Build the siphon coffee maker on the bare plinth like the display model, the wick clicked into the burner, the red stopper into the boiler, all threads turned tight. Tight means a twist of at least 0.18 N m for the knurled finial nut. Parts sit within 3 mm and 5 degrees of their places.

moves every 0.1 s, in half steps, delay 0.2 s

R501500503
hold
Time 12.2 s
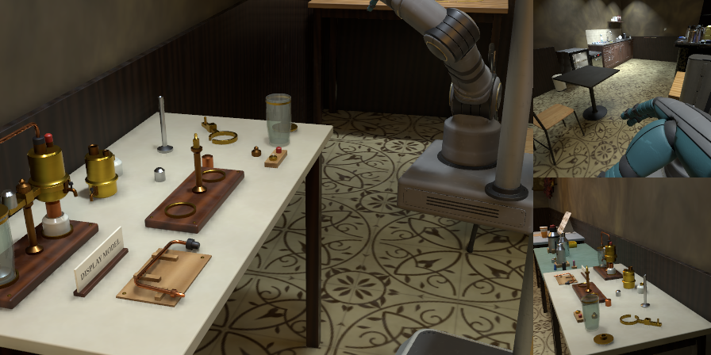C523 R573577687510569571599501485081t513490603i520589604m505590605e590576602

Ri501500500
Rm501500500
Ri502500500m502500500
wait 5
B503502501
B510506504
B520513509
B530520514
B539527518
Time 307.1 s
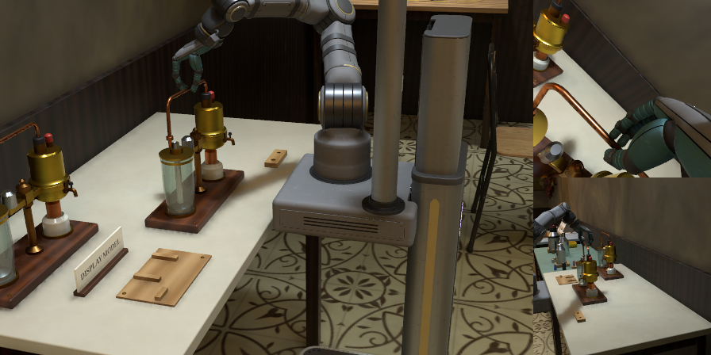C523 R453609633500600500406500535010t513528604i520550606m505551605e537578677

Rt500499500i499499499m500495500
Rt500504499i499497499m500499500
Rt501509497i498496498m499498498
Rt501515495i499494498m499497497
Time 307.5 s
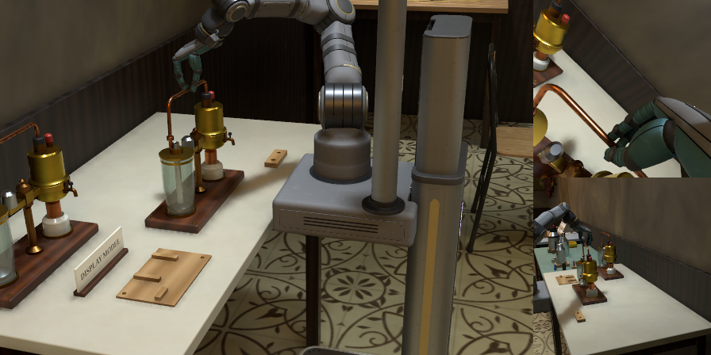C523 R453609633500600500406500535005t513528605i520546606m506546606e537578677

Rm499496497
Ri499493497m500495497
hold
Ri498493497
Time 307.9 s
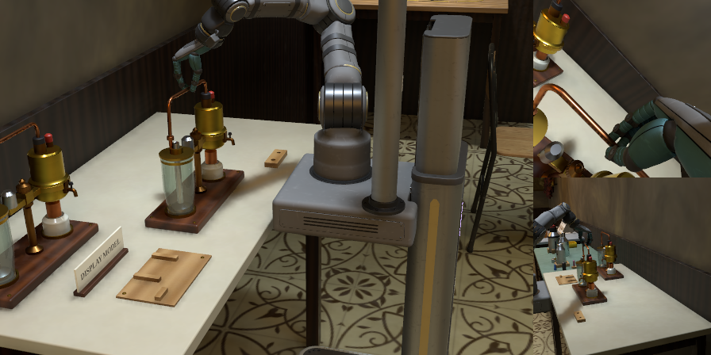C523 R452609633500600500406500535003t513530604i520546606m505547605e537578677

hold
hold
hold
R499496502
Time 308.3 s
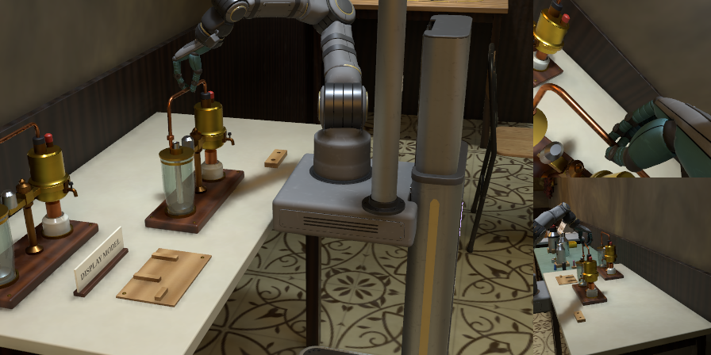C523 R453609633500600500406500535003t513530604i521545605m506546605e537578677

R499492502
R499486502
R500482500
R500482500
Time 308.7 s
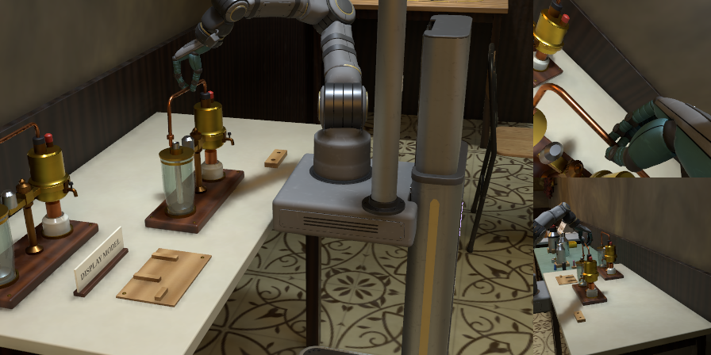C523 R452608634500600500406500535003t513530604i520545605m506546605e537578677

R500482500
R499484502
hold
hold
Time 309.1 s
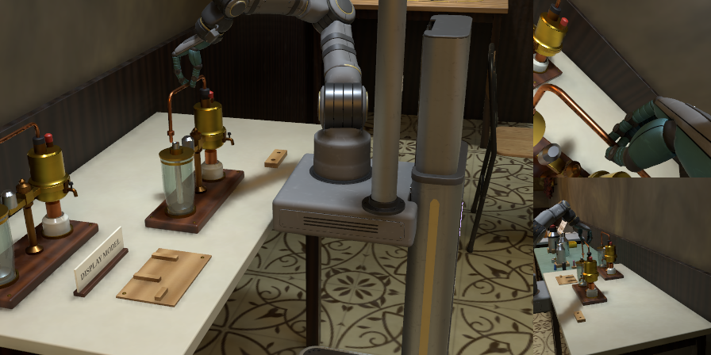C523 R453605634500600500406500535003t513530604i520545605m506546605e536578676

hold
hold
R500500500
R500500500503498499500
R501500498
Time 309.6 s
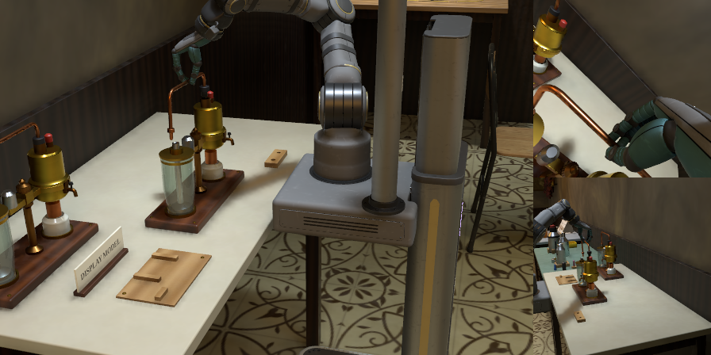C523 R453604634500600500406500535003t513530604i520545605m506547605e536577676

hold
R501498498501498498500
R501498498502496496500
R501498498
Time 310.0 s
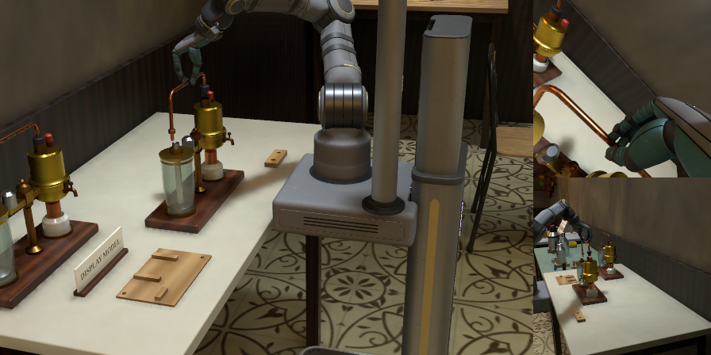C523 R453605633500600501406500534003t513530604i520545605m506547605e536577676

R501498498502496496500
R501498498
R501498498501498498500
R501500498501498498500
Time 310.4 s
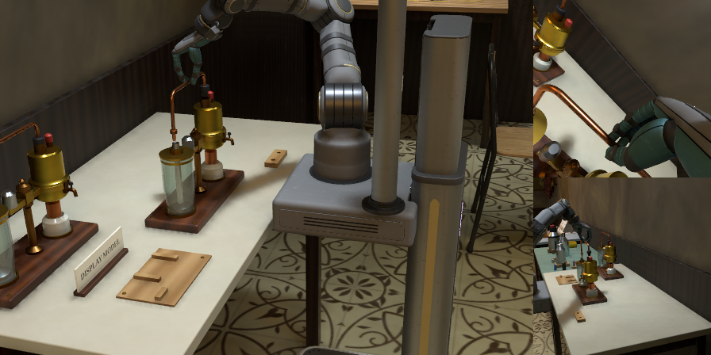C523 R453604633502600502405502532003t513530604i520545605m506547605e535577676

hold
hold
hold
R501500503
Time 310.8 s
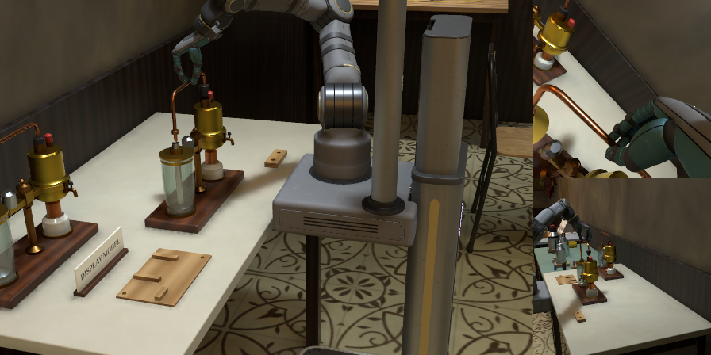C523 R453604632503600502405502531003t513530604i520545605m506547605e535577676

R500502504
R500504504
R499508502
R499510502
R500510500t502513496m499495498
R500510500
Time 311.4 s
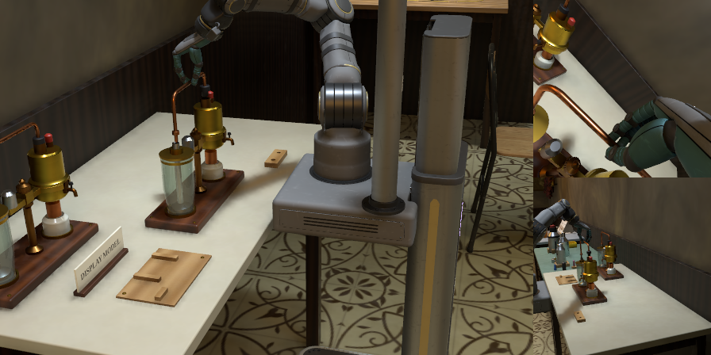C523 R453605633503600502405502531003t513530604i520545605m506547605e536577676

R500510500
hold
hold
hold
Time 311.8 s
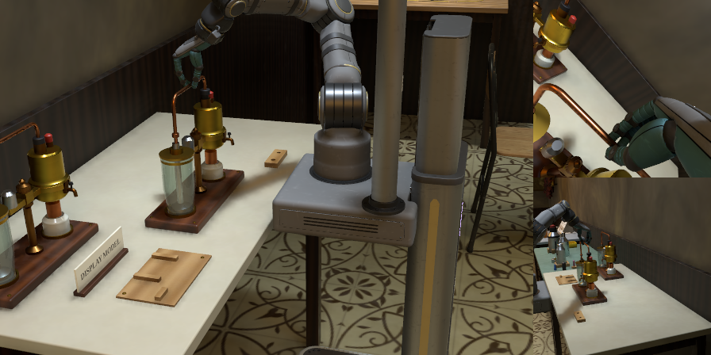C523 R454607633503600502405502531003t513530604i520545605m505547605e536578676

hold
R497502501
R497504501501500498500
R498508499
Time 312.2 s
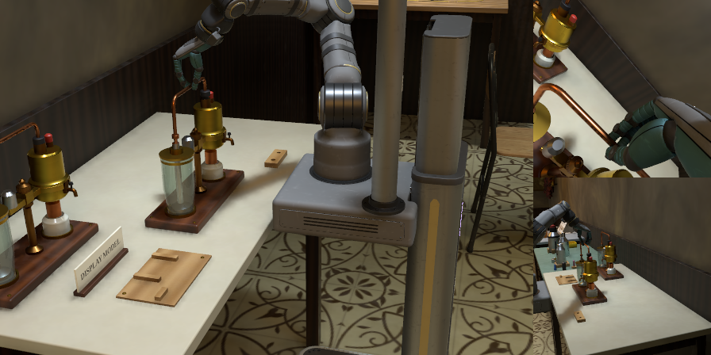C523 R454607633503600502405502531003t513530604i520545605m505547605e536578676

R500508500503500499500
R500508500
R499508502
hold
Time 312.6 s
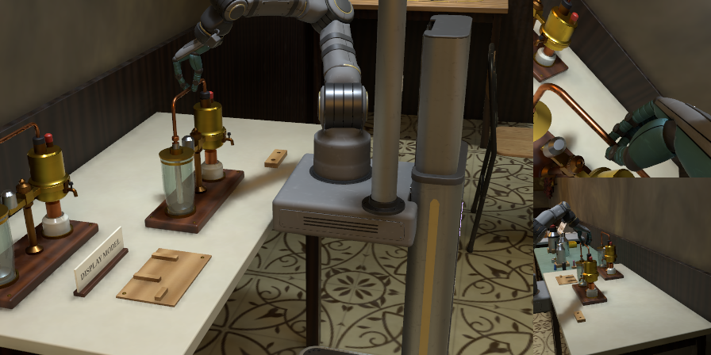C523 R453609633503600503405502531003t513530604i520545605m505547605e536577676

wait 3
Rt501507498i499497499m500497499
Rt499500500i500499500m500499500
Rt500499500i500501500m500501500
Rt500498500i500501500m500502500
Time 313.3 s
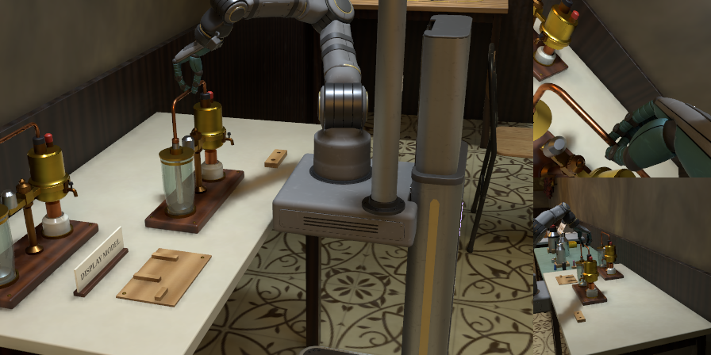C523 R453609633503600504405502531003t513530604i520546606m505547605e536577676

Rt500498500i500502500m500503500
Rt500498500i500503500m500503500
R500500500t500493500i500510500m500508500
Rt500489500i500514500m500512500
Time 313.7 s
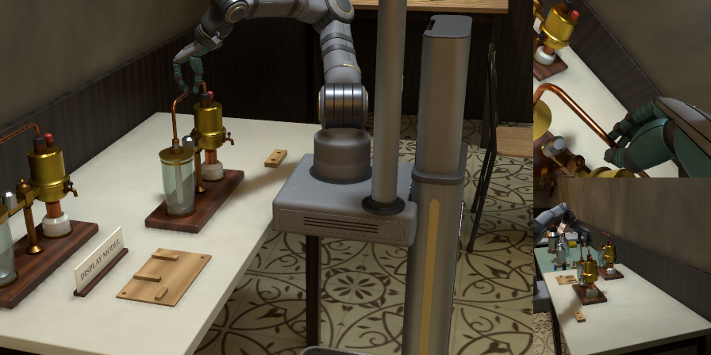C523 R453609633503600504405502531009t513527605i521548606m505550605e536577676

Rt500491500
hold
hold
hold
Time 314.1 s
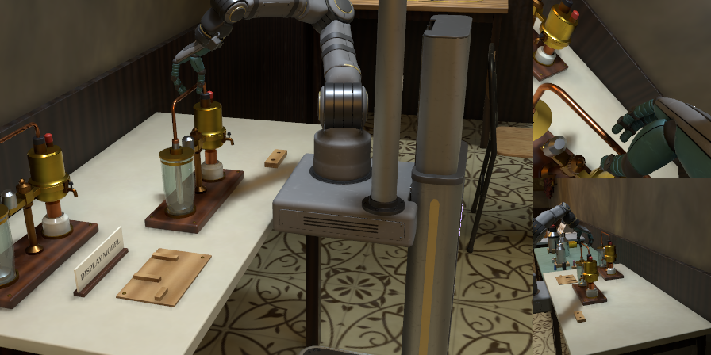C523 R453609633503600504405502531031t512518605i521561606m505561605e536577676

Ri499500500
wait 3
R499494502
R499486502
R499476502
R500470500
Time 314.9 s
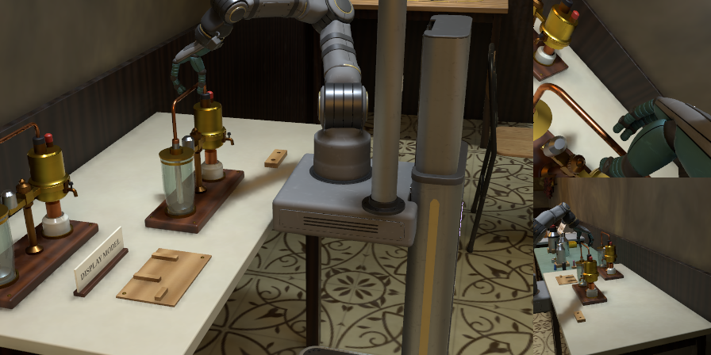C523 R453609633503600504405502531032t512517605i520562606m505562605e536577676

R500466500
R500468500
R499474502
R499484502
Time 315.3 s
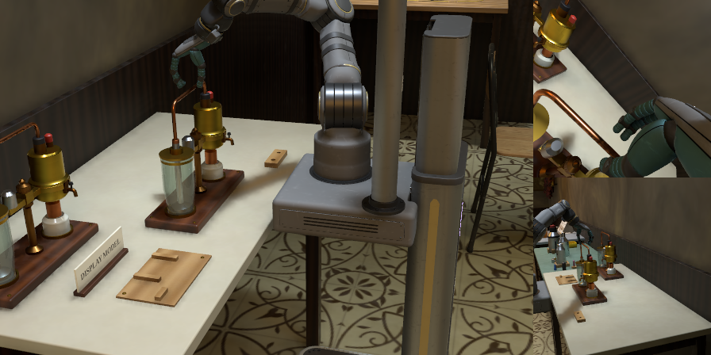C523 R454605633503600503405502531032t512517605i520562606m505562605e535576675

hold
hold
hold
B499500500
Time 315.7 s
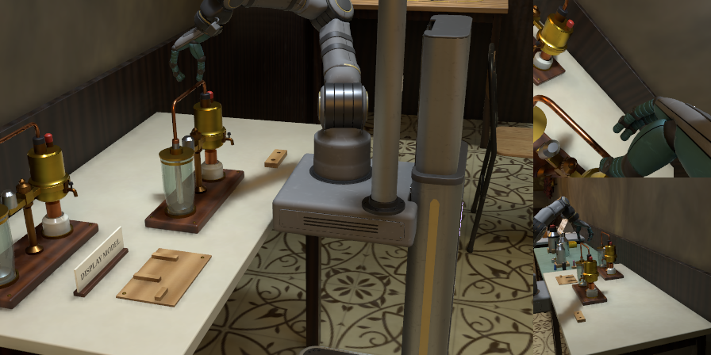C523 R453602633503600504405502531032t512517605i520562606m505562605e535576675

B491500500
B477500500
B461500500
B448500500
B440500499
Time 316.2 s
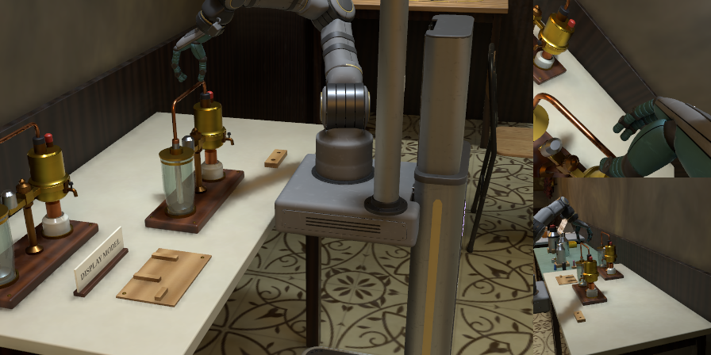C523 R458602632504600503405503531032t512517605i520562606m505562605e543576673

B438501499
B443501500
B453500500
B468500500
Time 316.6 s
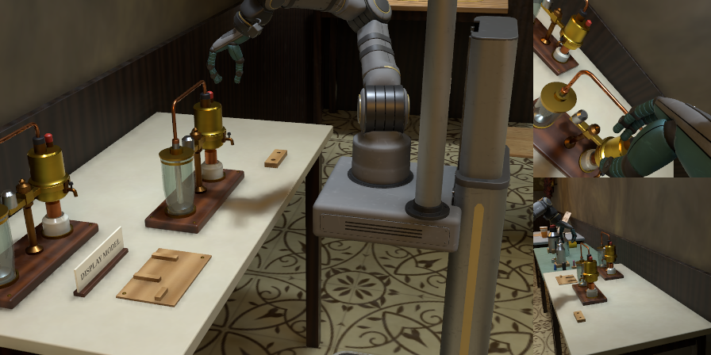C523 R481602625503600504405502531032t512517605i520562606m505562605e565576666

R494502504 B484500500
hold
hold
hold
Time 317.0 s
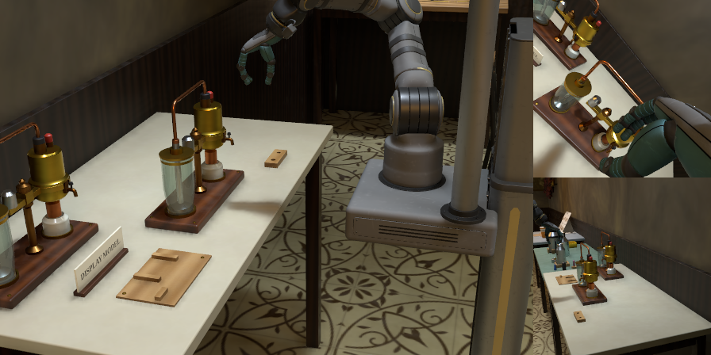C523 R492602621503600504405502531032t512517605i520562606m505562605e573576663

hold
hold
hold
R491508505500498504500t500499500i500501500m500501500
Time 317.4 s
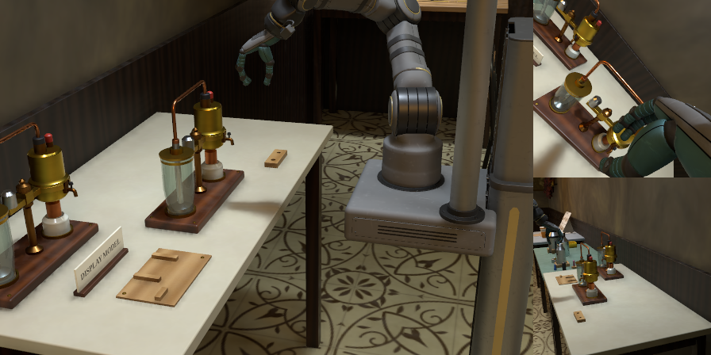C523 R491602621503600504405502531032t512517605i520562606m505562605e573576663

R485520508500496509500t500495500i500505500m500505500
R472536515498490517500
R461552521498488526500
R449564526497484532500
